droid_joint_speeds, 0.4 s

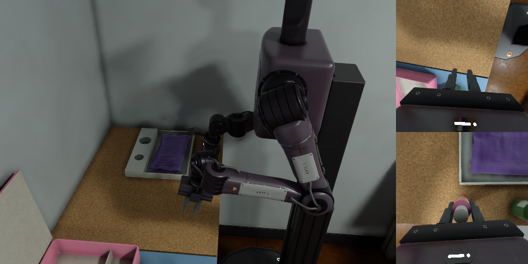R joints -27 15 -30 120 27 -71 -4, 325 -119 82, 29 5 -96, 17 -99 0, 37. L joints -28 -1 5 129 -62 -88 -28, 313 184 140, 21 1 -98, -97 -8 -21, 24. Torso joints 877. Base. Camera 155 988 993, 14 -82 -55, -99 -17 1

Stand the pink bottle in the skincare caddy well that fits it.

[0.52, -0.22, 0.24, -0.12, -0.06, -0.46, -0.08, 0.72, 0.00, 0.00, 0.00, 0.00, 0.00, 0.00, 0.00, 0.78, 0.000, 0.000, 0.000, 0.000]
